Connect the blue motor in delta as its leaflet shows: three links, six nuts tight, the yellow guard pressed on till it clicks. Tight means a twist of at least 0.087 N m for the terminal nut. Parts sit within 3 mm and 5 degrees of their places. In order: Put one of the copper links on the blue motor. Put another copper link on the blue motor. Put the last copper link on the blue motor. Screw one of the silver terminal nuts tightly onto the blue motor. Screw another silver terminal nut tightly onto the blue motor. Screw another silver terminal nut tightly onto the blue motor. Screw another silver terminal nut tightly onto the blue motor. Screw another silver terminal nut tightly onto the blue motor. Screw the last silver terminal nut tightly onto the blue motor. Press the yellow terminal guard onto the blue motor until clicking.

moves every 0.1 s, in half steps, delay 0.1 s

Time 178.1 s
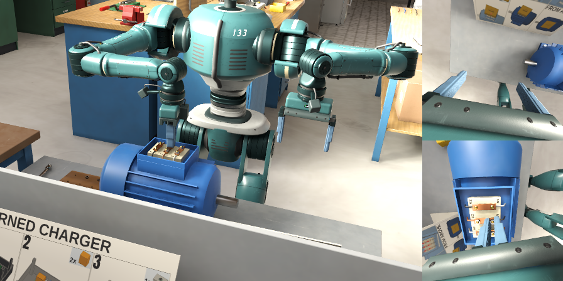C526 R483656551500600501532499595009e417608586 L570639524500600500405500531110e635591562

R500500500500616500500
R500500500500616500500
R500500500500618500500
R500500500500618502500
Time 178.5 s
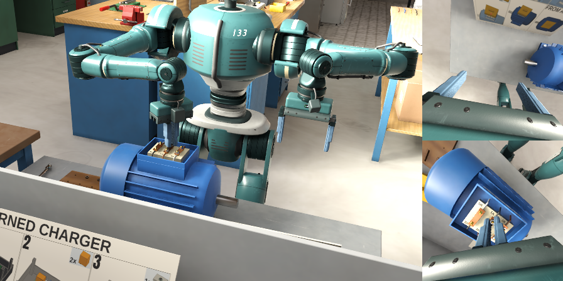C526 R483656551500600501589499546009e417609586 L570639524500600500405500531110e635591562

R500500500500616502500
R500500500500616500500
R500500500500616500500e500500500
R500500500500616500500
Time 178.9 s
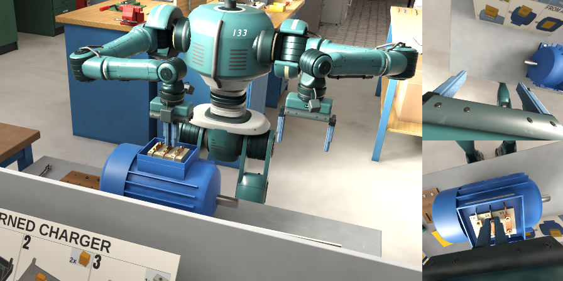C526 R483656551500600501592500462009e417611586 L570639524500600500405500531110e635591562

R500500500500616500500
R500500500500616500500
R500500500500610500500
R500500500500568500500
